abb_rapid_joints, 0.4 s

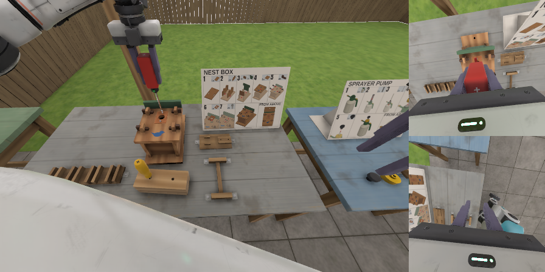R joints 131 59 -108 116 -63 98 127, 369 -264 327, 0 0 -100, -95 -32 0, 40. L joints 106 47 -91 73 -83 104 47, 534 342 301, -1 0 -100, 34 -94 0, 42. Torso joints 382. Base. Head 17 52. Camera 143 22 564, 59 18 -78, 29 -96 0
T_ROB_R: MoveAbsJ [131.3,59.2,-107.6,115.8,-63.4,97.6,126.7], vmax, fine, tool0;
T_ROB_R: g_MoveTo 40.4;
T_ROB_L: MoveAbsJ [105.8,47.1,-90.6,72.9,-82.6,104.1,46.7], vmax, fine, tool0;
T_ROB_L: g_MoveTo 41.8;
Set_torso [381.5];
Set_base [0.0,0.0,0.0];
Set_head [17.1,51.7];

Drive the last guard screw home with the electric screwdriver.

T_ROB_R: MoveAbsJ [131.3,59.3,-107.7,115.9,-63.4,97.6,126.7], vmax, fine, tool0;
T_ROB_L: MoveAbsJ [105.6,47.2,-90.6,73.0,-82.8,103.8,46.7], vmax, fine, tool0;
T_ROB_L: g_MoveTo 31.8;
Set_head [17.0,51.7];
